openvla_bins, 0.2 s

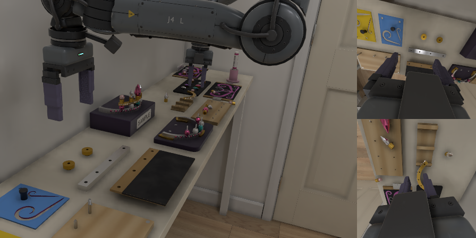R 65 -132 1256, -10 94 31, -99 -12 6, 35. L -215 -28 691, -8 92 38, 33 -34 88, 94. Base. Camera 1247, 8 -92 -38

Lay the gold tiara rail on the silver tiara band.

127 131 146 127 135 131 94 128 128 128 128 128 128 255 128 128 128
